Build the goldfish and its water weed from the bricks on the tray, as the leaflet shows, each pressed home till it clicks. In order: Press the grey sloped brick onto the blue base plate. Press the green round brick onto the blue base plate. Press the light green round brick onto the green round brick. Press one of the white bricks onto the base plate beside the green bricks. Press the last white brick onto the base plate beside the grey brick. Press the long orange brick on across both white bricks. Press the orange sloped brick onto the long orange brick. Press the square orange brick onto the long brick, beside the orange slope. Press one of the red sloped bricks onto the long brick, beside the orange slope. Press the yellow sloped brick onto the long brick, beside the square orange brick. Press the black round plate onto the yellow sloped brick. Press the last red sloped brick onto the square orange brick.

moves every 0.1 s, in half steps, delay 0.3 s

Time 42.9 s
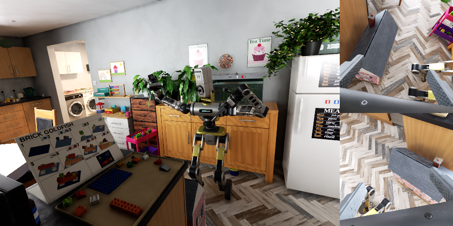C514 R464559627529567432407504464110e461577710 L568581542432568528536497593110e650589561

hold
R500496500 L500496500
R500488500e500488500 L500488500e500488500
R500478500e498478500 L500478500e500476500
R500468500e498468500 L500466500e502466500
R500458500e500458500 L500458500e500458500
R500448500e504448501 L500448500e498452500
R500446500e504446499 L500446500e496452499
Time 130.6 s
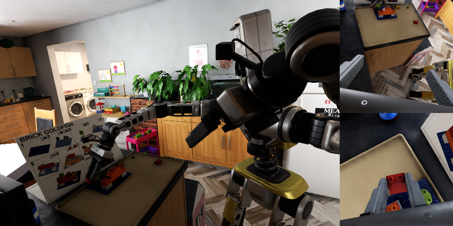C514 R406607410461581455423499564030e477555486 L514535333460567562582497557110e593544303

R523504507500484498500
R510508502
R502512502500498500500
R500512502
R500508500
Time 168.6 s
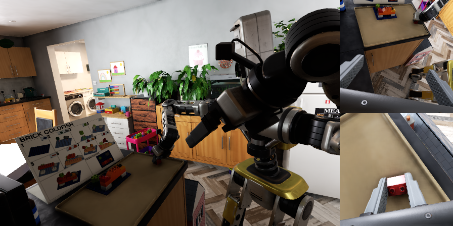C514 R467621465459581541571500571030e490561513 L514535333460568562582497557110e592544303

R472434478502468500500
R471446475500464500500
R471460475500464502500
R471478475500464502500
R469490475500464500500
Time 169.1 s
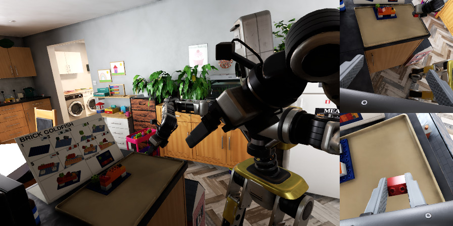C514 R461606460450581530551499586030e492557515 L514535333460568562582497557110e592544303

R469496475500462500500
R471500475500462500500
R471500475500464500500
R469500475500464500500
R471500475500464500500
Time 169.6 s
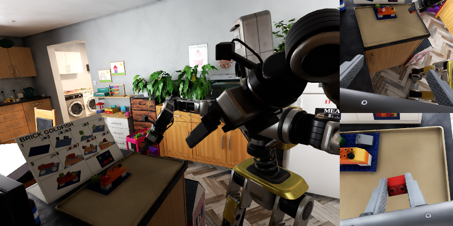C514 R453601454443581512519499598030e494556518 L514535333460568562582497557110e592544303

R471500475498464500500
R471500475498462500500
R471500475500462500500e505494505
R470500477500464502500
R471500475500464502500
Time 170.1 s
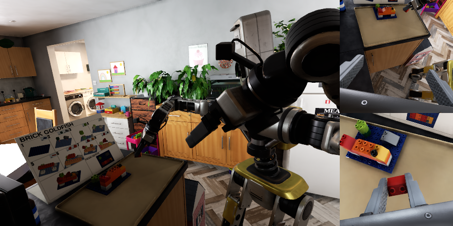C514 R445601447442581492486500599030e496556521 L514535333460568562582497557110e592544303

R471502475500464500500
R471500475500462500500
R471500475500462500500
R471498475500464500500
R471498473500464500500
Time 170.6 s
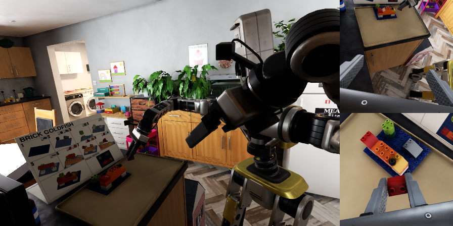C514 R437602440448581473453500588030e496556521 L514536333460568562582497557110e593543303

R471500475500464500500
R471500475500462500500e480494477 Le500500502
R470500477500464502500
R472498478500468502500
R478500479500470500500
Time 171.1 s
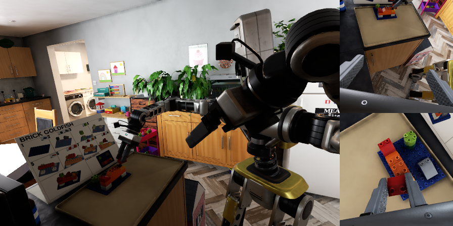C514 R429602433461581457426500568030e493556517 L514535333460568562582497557110e593543303

R483502484500478500500
R488504491502486502500
R495506497502492502500
R498510500
R500510500
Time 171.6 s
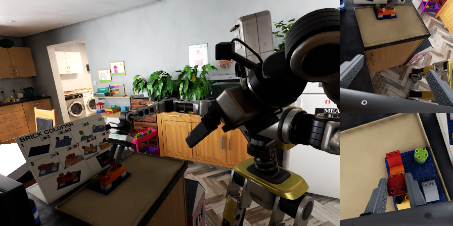C514 R423602428473581448411500546030e488556510 L514535333460568562582497557110e593543303

R500508500
R500504500
R500502500
hold
hold
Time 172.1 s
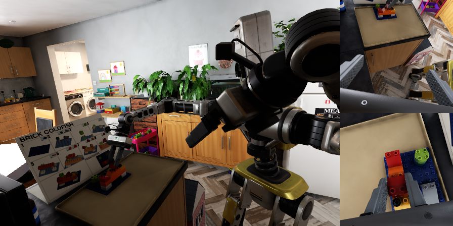C514 R423604428474581448410499544030e487556509 L514535333460568562582497557110e593543303

R502502502
R505504505500500498500
R505506505
hold
R500504502
R500506500
R500508500
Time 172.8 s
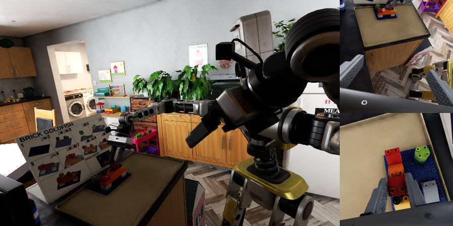C514 R423605428474581448410500544030e487556509 L514535333460568562582497557110e593543303

R500506500
R500504500
hold
hold
R500510500
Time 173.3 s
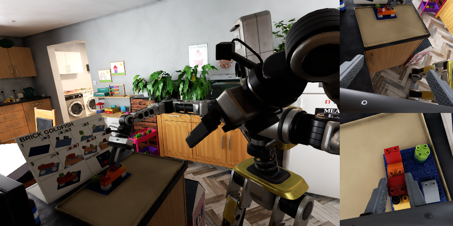C514 R423606428474581448410500544030e487557509 L514535333460568562582497557110e593543303

R500516500502500498500
R500524500
R500530500505500497500
hold
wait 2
R500512500502500498500
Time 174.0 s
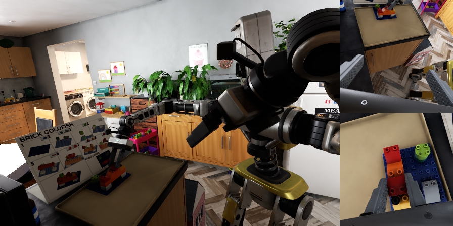C514 R423607428474581448410500544030e487557509 L515535333460567562582497557110e593543303

R500502500500500500510
R500498500500500500509
hold
hold
R500498500
R502488500
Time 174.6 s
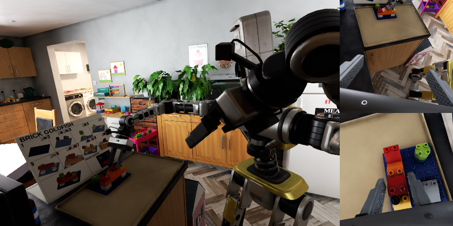C514 R423607428474581448410500544039e487557509 L514536333460568562582497557110e593543303

R505474503
R513456505
R523444507
R536432512
R544426514498498500521
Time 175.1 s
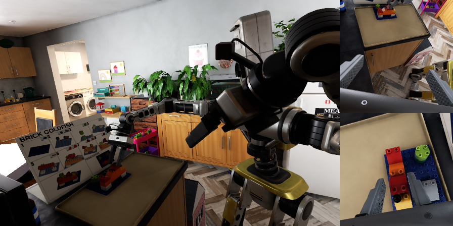C514 R424603429474581448410500545039e488557510 L514535333460568562582497557110e593543303

R548434517
R546448516
R538468512
R527482508
R516494503
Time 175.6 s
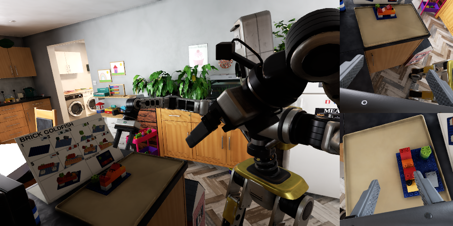C514 R435585433474581447410500544060e493554516 L514535333460568562582497557110e593543303

R506498501
R502500500
hold
hold
hold
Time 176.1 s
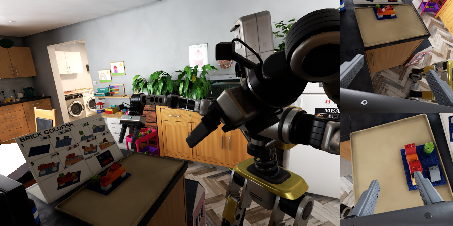C514 R440582434474581447410500544060e496553520 L514535333460568562582497557110e593543303

hold
hold
hold
hold
hold
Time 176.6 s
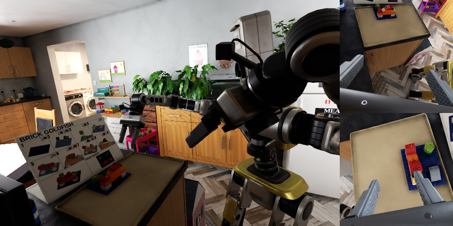C514 R440582434474581447410500544060e496553520 L514535333460568562582497557110e593543303

hold
hold
hold
hold
hold
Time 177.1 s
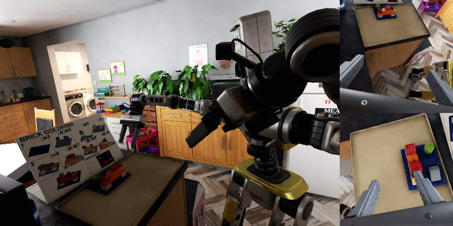C514 R440582434474581447410500544060e496553520 L514535333460568562582497557110e593543303

done
